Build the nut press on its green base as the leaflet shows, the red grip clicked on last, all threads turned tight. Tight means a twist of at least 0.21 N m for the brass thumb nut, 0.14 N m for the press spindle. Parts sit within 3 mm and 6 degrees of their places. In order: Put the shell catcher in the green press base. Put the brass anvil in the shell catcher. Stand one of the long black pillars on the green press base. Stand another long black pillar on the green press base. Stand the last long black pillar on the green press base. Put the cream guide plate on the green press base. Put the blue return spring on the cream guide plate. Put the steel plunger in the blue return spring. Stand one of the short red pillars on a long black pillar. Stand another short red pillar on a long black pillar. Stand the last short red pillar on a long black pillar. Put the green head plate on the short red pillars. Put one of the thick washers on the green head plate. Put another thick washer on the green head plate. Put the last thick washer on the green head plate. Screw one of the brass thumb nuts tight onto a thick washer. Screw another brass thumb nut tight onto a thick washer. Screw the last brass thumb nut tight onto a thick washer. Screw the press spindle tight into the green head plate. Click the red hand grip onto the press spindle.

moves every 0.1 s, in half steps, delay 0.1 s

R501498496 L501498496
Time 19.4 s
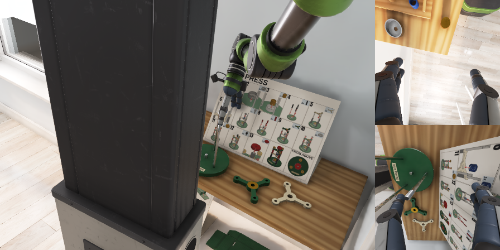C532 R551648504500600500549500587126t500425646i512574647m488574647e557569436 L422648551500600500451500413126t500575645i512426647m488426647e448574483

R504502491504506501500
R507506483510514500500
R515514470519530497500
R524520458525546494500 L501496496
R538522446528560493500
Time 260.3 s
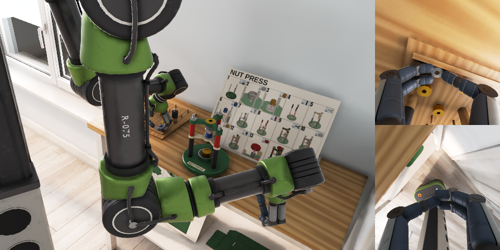C532 R562661396500600500524500403000t500496628i512504630m488505630e482611360 L486688533500600500406500533012t500515629i512486631m488486631e443609470

Lt500501500i500501499m500501500
Lt500499499i500503498m500501498
Lt500498499m500502498
L498494498t500497499
L498482498
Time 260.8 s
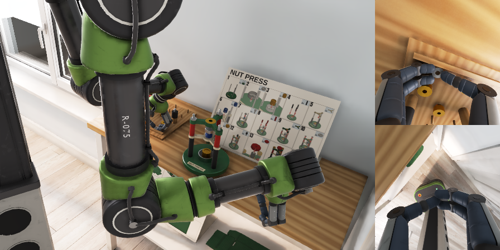C532 R562661396500600500524500403000t500496628i512504630m488505630e482611360 L486688533500600500406500533009t500514628i512487631m488488630e443609470

L499460496500502498500
L504438491500506498500
L514416478500518498500
L527402464500528498500t500499499
L537398452500538498500t500498499
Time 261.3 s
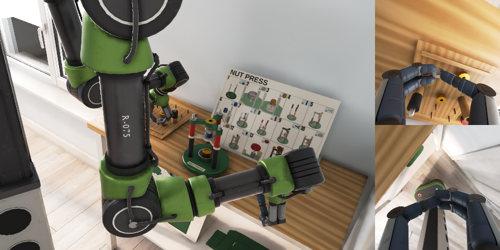C532 R562661396500600500524500403000t500496628i512504630m488505630e482611360 L487678531501600500408501538008t500514629i512488631m488488630e440610467

L542402447500542498500
L547408441500546498500
L547416441500546498500t500497499
L549422440500546498500
L552426438498546498500
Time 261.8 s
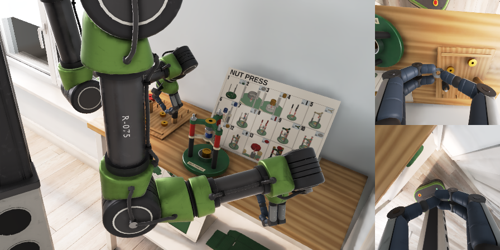C532 R562661396500600500524500403000t500496628i512504630m488505630e482611360 L497658520502600500424501564008t500514629i512488630m488488630e437611462

L552430436498546498500
L554434435498548498500
L556438435498548498500i500501500
L557440433500548500500t500498499m500501500
L559442431500546500500
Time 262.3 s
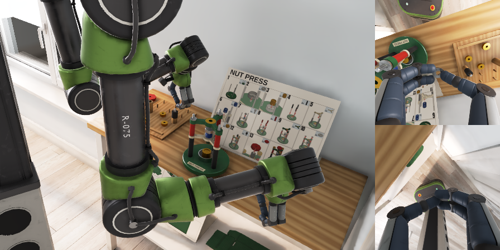C532 R562661396500600500524500403000t500496628i512504630m488505630e482611360 L509643506503600499452502588008t500513629i512488631m488488630e439611460

L562444428500546500500
L564448426500546500500
L565452422500546500500
L567456421500546500500
L570460417500546502500
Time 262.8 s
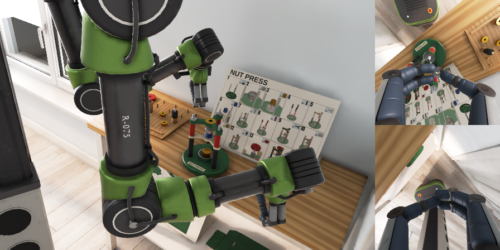C532 R562661396500600500524500403000t500496628i512504630m488505630e482611360 L521634492502600499480501598008t500513629i512488631m488488631e444610459

L572468415502546502500
L572480417502544502500
L562500428502538500500
L549518444500528500500
L529530464500518500500
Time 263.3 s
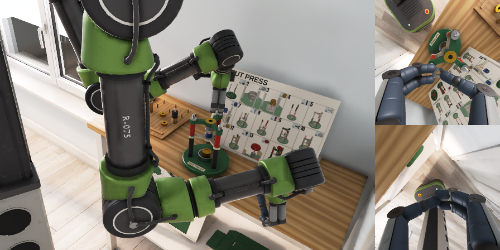C532 R563661396500600500524500403000t500496628i512504630m488505630e482611360 L536630476500600500511500599008t500513629i512488631m488488631e454608457

L511532484
L501524494
hold
hold
hold
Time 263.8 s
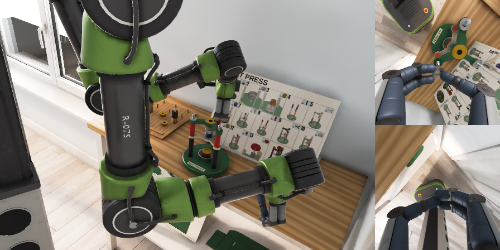C532 R562661396500600500524500403000t500496628i512504630m488505630e482611360 L539635473500600500517500599008t500513629i512488631m488488631e455608456

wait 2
L498510500505500497500
L498522500509500495500
L496532499513500496500
L496532499513500498500
L496528499
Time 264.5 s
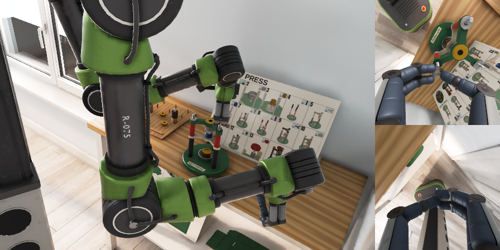C532 R562661396500600500524500403000t500496628i512504630m488505630e482611360 L539638473501600504516496599008t500513629i512488631m488488631e453608455

L498524500504500499500
hold
hold
hold
hold
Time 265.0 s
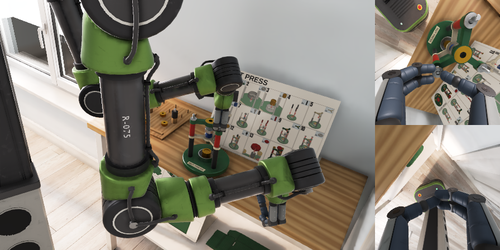C532 R562661396500600500524500403000t500496628i512504630m488505630e482611360 L539642473502600508516492598008t500513629i512488631m488488631e451609455

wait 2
L498510500
L498520500
L496526499502500500500
L496522499
hold
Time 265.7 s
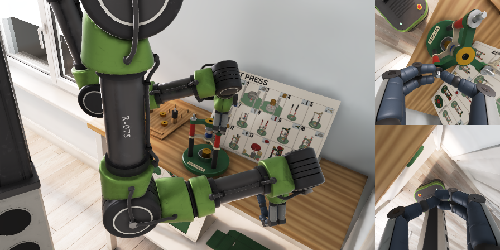C532 R562661396500600500524500403000t500496628i512504630m488505630e482611360 L539645473502600508516492598008t500513629i512488631m488488631e451609455

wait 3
Lt500497498m500502499
Lt500496498i500502500
Lt500497498
L498500500t500499499i500501500m500501500
Lt500501500i500499500m500499500
Lt500502500i500498500m500498500
Lt500503500i500496500m500496500
Lt500505500i500495500m500495500
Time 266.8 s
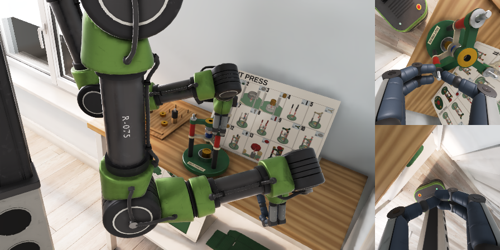C532 R562661396500600500524500403000t500496628i512504630m488505630e482611360 L539646473502600508516492598010t500515629i512488631m488487631e450609455

Li500495500
Lt500502501i500496500m500497500
hold
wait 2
L498490500
L498480500
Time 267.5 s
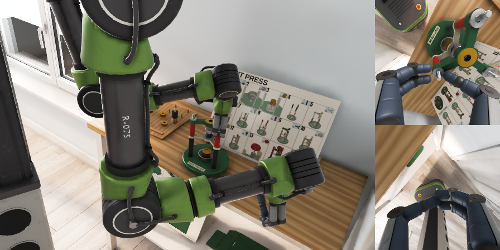C532 R562661396500600500524500403000t500496628i512504630m488505630e482611360 L539646473502600508516491598020t500519630i512482631m488482631e450609455

L498470500
L498466500
L498474502
L498484502
hold
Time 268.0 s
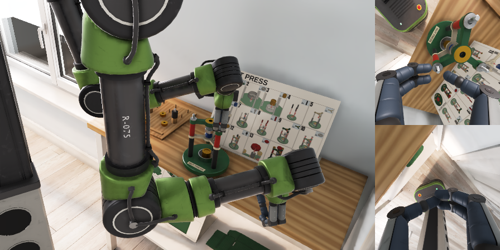C532 R562661396500600500524500403000t500496628i512504630m488505630e482611360 L539641473502600508516491598020t500519630i512482631m488482631e451609455

hold
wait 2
Lt500505505i500496504m500496504
Lt500521515i500481514m500481514
Lt500541517i500460517m500460517
Lt500547511i500456512m500455512
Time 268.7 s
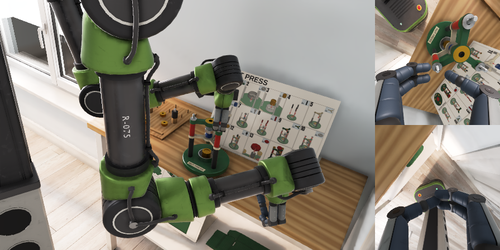C532 R562661396500600500524500403000t500496628i512504630m488505630e482611360 L539641473502600508516491598031t500525636i512477636m488477636e451609455

Li500463502m500463503
Li500479498
Lt500508498i500490498m500490498
hold
Lt500502499i500500499m500499499
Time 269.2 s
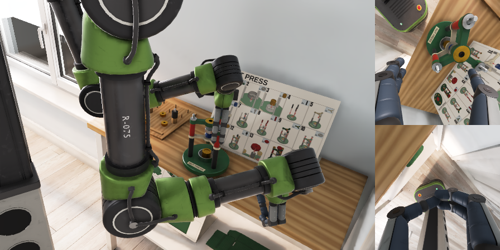C532 R562661396500600500524500403000t500496628i512504630m488505630e482611360 L539641473502600508516491598126t500572646i512427647m488428647e451609455

L489496502500498498500t500491500i500509500m500509500
L477494506504494499500t500488500i500512500m500512500
L465492512506492499500t500489500i500512500m500511500
L460494517506490501500t500490499i500511499m500510499
L459498523504490501500t500489500i500511500m500511500
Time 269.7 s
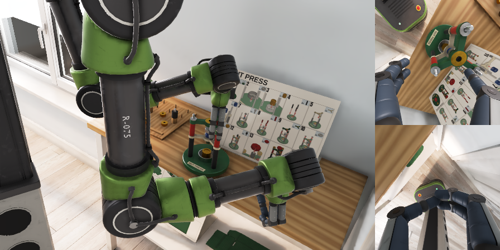C532 R562661396500600500524500403000t500496628i512504630m488505630e482611360 L535640474502599511513489599106t500562646i512440647m488439647e449609455

L461502528504490501500t500489500i500512500m500511500
L463508528502490500500t500488500i500512500m500512500
L465510528500490500500t500489500i500512500m500511500
L466514529498490500500t500489500i500512500m500511500
L466518529498492500500t500489500i500512500m500512500
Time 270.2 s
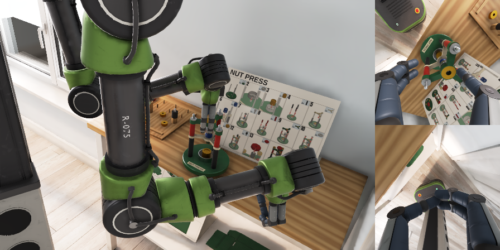C532 R562661396500600500524500403000t500496628i512504630m488505630e482611360 L527641480501599512506488599069t500544646i512458647m488457647e442610456

L468520529498492502500t500488500i500512500m500512500
L469524527496492501500t500488500i500512500m500512500
L469524525494492501500t500499500i500501500m500501500
L469526523492492501500t500495499i500504499m500504499
L468526521492492501500t500495500i500504500m500505500
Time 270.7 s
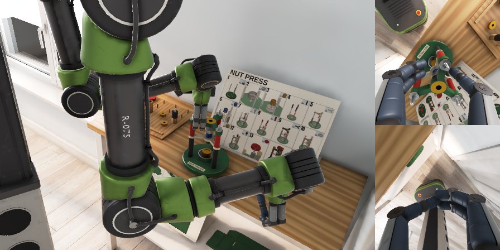C532 R562661396500600500524500403000t500496628i512504630m488505630e482611360 L522646485500600509500491600047t500533646i512470647m488468647e438611456

L468526519490492498500t500496499i500503499m500503499
L469522513490492498500t500494499i500504500m500504500
L472514507490492498500t500499500i500501500m500501500
L481508503492494499500t500496500i500502500m500503500
Lt500501500i500499500m500499500
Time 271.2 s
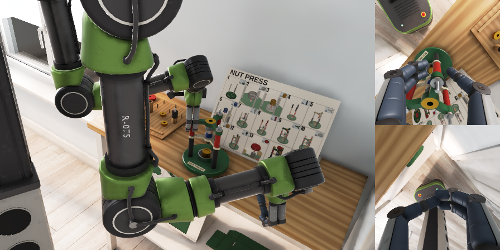C532 R562661396500600500524500403000t500496628i512504630m488505630e482611360 L516650488500600502495498600036t500527645i512474646m488473646e433611456

L494500499t500497500i500502500m500502500
Lt500501500i500500501m500501500
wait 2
R498498500 L498498500
R498488500e502490500 L498490500e502490500
R498472500e502474500 L498472500e502474500
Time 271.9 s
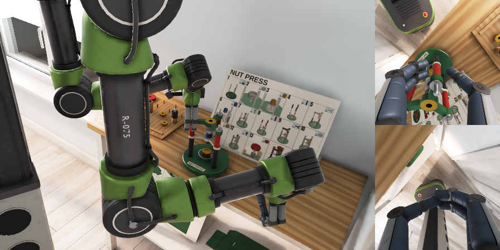C532 R562660396500600500524500403000t500496628i512504630m488505630e482611360 L515650488500600500494500600035t500526645i512474647m488474646e433611456

R498452500e502458500 L498454500e502458500
R498440500e502448500 L498440500e504448501
R498436500e502446500 L498436500e504446501
R498442500e502446500 L498440500e502446500
R498456500e500446500 L498456500e500446500
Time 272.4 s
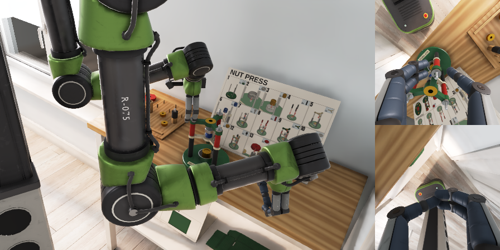C532 R562649396500600500524500403000t500496628i512504630m488505630e483602360 L515639488500600501494499600035t500526645i512474647m488474646e433601456

hold
hold
hold
hold
hold
B498504500
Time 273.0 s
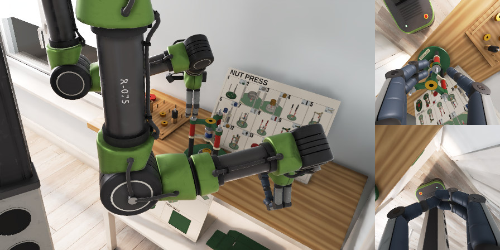C532 R562646396500600500524500403000t500496628i512504630m488505630e482597360 L515637488500600500494500600035t500526645i512474647m488474646e433597456

B494515500
B488530500
B482543501
R486492510 B478551501
B477554501
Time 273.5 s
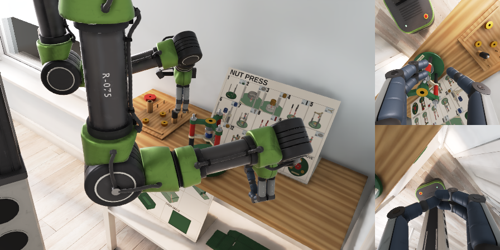C532 R552647405500600501524501403000t500496628i512504630m488505630e473597367 L505636496500600501494499600035t500526645i512474647m488474646e423597463

B479551500
B483542501
B488528500
B495513500
L510498490
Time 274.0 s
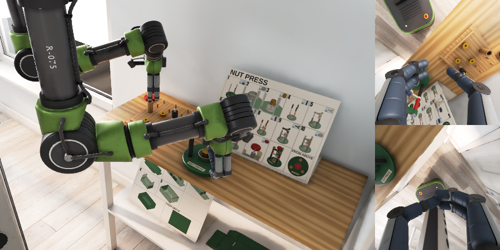C532 R531646421501600500524500403000t500496628i512504630m488505630e453597383 L483636512501600500493500600035t500526645i512474647m488474646e403597479

hold
hold
hold
L489498504498500500500
hold
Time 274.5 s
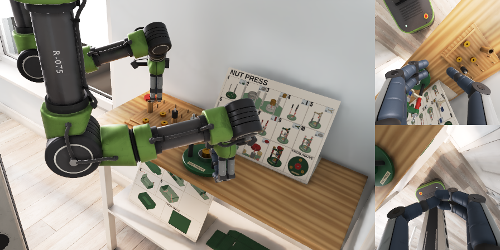C532 R533647419500600501524501403000t500496628i512504630m488505630e452597383 L486636511500600501493499600035t500526645i512474647m488474646e402597479

hold
hold
hold
hold
hold
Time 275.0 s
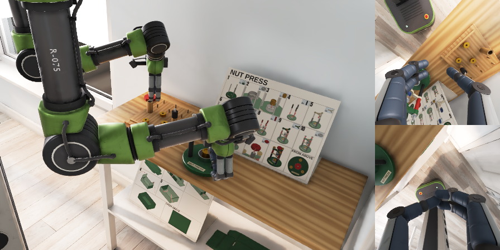C532 R532646420500600500524500403000t500496628i512504630m488505630e452597383 L485636511500600500494500600035t500526645i512474647m488474646e402597479

hold
L500512514500498500500
L507528532500494500500
L515552553500488500500
L522568571500484500500
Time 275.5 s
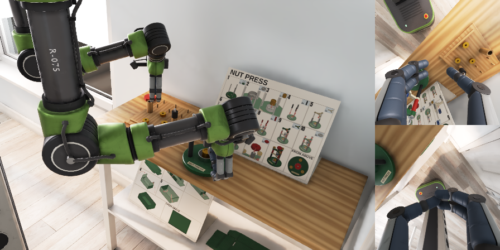C532 R532646420500600500524500403000t500496628i512504630m488505630e452597383 L485639514500600500492500600035t500526645i512474647m488474646e403597480

L523582585500482498500
L524588592500482498500
L524596592500482498500
L523598587502482498500
L518600570502484498500
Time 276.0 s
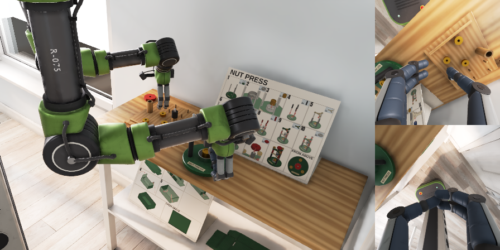C532 R532646420500600500524500403000t500496628i512504630m488505630e452597383 L491659533500600499478501598035t500526645i512474647m488474646e415595485

L512594549
L505578527
L502556513
L499532504500498500500
hold
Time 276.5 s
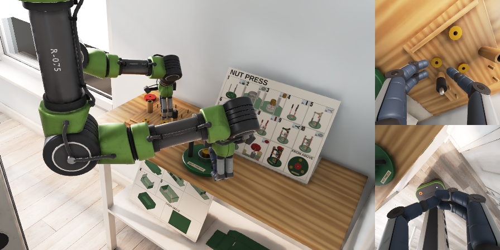C532 R532646420500600500524500403000t500496628i512504630m488505630e452597383 L493674540500600500474500596035t500526645i512474647m488474646e421593489

hold
hold
hold
L498510498
L498524498
L498536498
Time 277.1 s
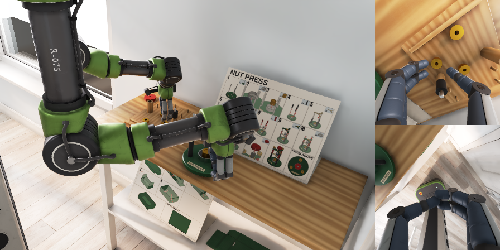C532 R532646420500600500524500403000t500496628i512504630m488505630e452597383 L493676540500600500473500596035t500526645i512474647m488474646e423593490

L498542498
L498536498
L500528498
hold
L498506500
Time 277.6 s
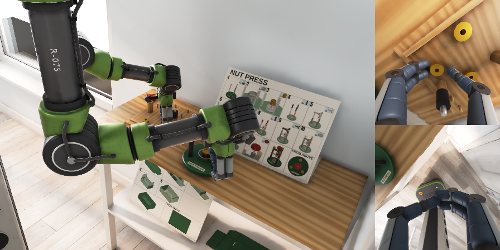C532 R532646420500600500524500403000t500496628i512504630m488505630e452597383 L493683540500600500473500596035t500526645i512474647m488474646e426592491

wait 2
Lt500499500i500503499m500501500
Lt500496500i500506499m500504500
hold
Lt500496500i500505500m500504500
Lt500496500i500504500m500504500
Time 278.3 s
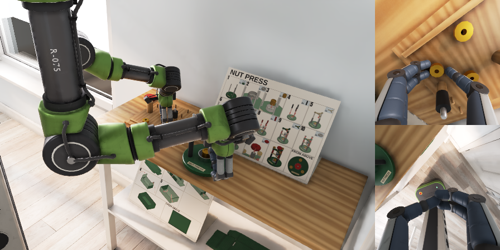C532 R532646420500600500524500403000t500496628i512504630m488505630e452597383 L493684540500600500473500596026t500522645i512480646m488478646e426592491

Lt500496500i500504500m500504500
Lt500496500i500505500m500504500
Lt500501500i500499500m500504500
Li500499500m500504500
Lt500499500i500502500m500501500
Lt500491497i500507498m500503498
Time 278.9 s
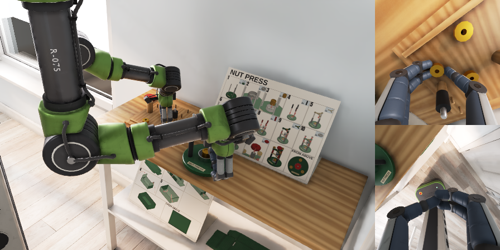C532 R532646420500600500524500403000t500496628i512504630m488505630e452597383 L493684540500600500473500596023t500521645i512481647m488483647e426592491

Lt500488496i500509497m500506497
Lt500492498i500506498m500505498
L498486498t500492497i500508497m500506498
L498466498t500491497i500509497m500508498
L504440489500502500500t500490497i500510497
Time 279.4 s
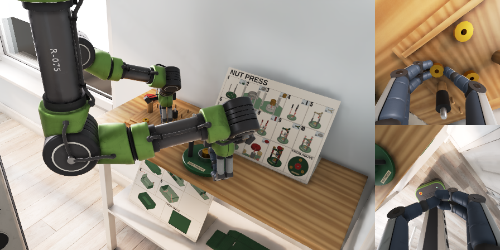C532 R532646420500600500524500403000t500496628i512504630m488505630e452597383 L493683540500600500473500596019t500519645i512482647m488483646e426592491

L511416473500504498500
L520400455500506500500t500490496
L527396438500510500500t500488496i500511496m500509497
L533396427500512500500t500486495i500512495m500510496
L537400419500512500500i500513495m500511496
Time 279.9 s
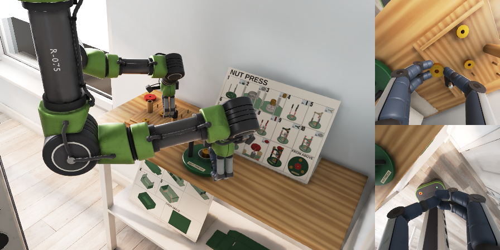C532 R532646420500600500524500403000t500496628i512504630m488505630e452597383 L497665533500600500477500597018t500518645i512483647m488484646e420594486

L537404415500512500500
L540406412500512500500
L540408410498512500500
L543408408498514500500
L543410408498514500500
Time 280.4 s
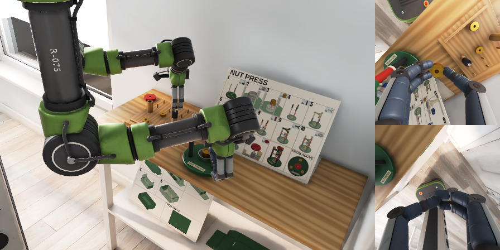C532 R532646420500600500524500403000t500496628i512504630m488505630e452597383 L505645515501600500485500599018t500518645i512483646m488484646e423594482

L543412408500514502500
L543418408500514500500
L540424410500514500500
L537446419498512500500
L530470432498510500500
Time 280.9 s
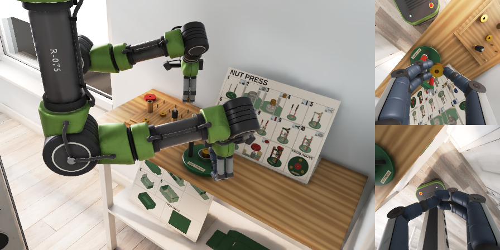C532 R532646420500600500524500403000t500496628i512504630m488505630e452597383 L514630498500600501495499600018t500518645i512483646m488484646e430592479

L518498454
L508516475
L502522490
hold
hold
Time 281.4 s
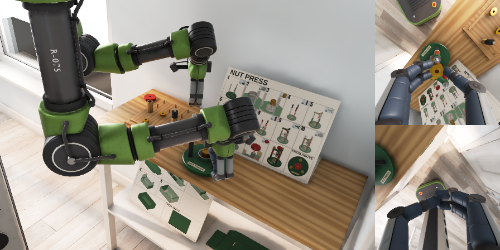C532 R532646419500600501524500403000t500496628i512504630m488505630e452597383 L518629488500600500499500600018t500518645i512483646m488484646e434590476

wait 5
L496498501
hold
hold
hold
hold
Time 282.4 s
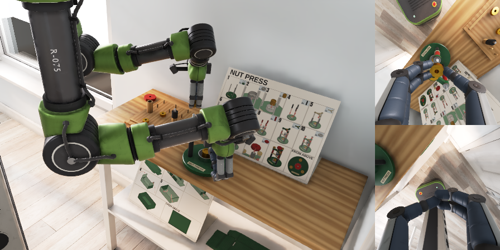C532 R532646420500600500524500403000t500496628i512504630m488505630e452597383 L518629488500600500499500600018t500518645i512483646m488484646e433590476

L498514502498500502500
L500528502496500501500
L500538502494500501500
L500536500
L498532502
L498524500498500500500
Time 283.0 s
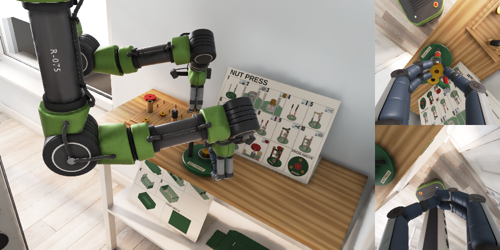C532 R532646420500600501524500403000t500496628i512504630m488505630e452597383 L519635489500600497499503600018t500518645i512483646m488484646e433590477

hold
L498506500
hold
hold
hold
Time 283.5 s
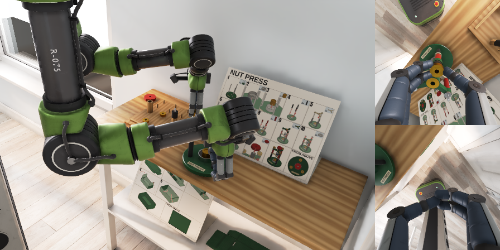C532 R532646420500600501524500403000t500496628i512504630m488505630e452597383 L519638488500600496499504600018t500518645i512483646m488484646e433590477

hold
L496506499
L496514499
L496514499
hold
hold
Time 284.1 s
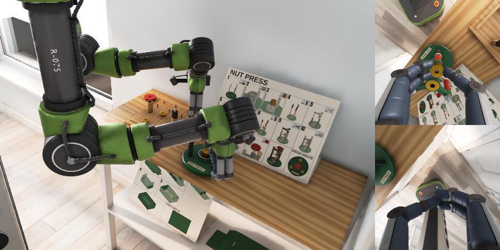C532 R532646420500600500524500403000t500496628i512504630m488505630e452597383 L519640488500600496499504600017t500518645i512484646m488484646e433590477

hold
L498500500504504499500
L498500500508514499500
L498500500506544499500
L498500500504576499500
L498500502502602498500
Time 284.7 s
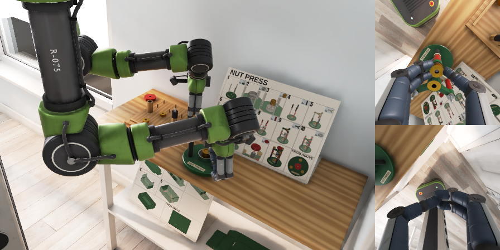C532 R532646419500600501524500403000t500496628i512504630m488505630e452597383 L519640488500600499512501599017t500518645i512484646m488484646e431591477

L498500502500612498500
L498500500500616498500
L498500500500616498500
L498500500500618498500
L498500500500612498500
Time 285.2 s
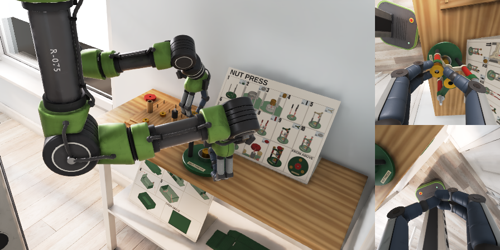C532 R532646420500600501524500403000t500496628i512504630m488505630e452597383 L519640488499600500579501561017t500518645i512484646m488484646e420594478

L498498500500580498500
hold
L498500500500516498500
hold
hold
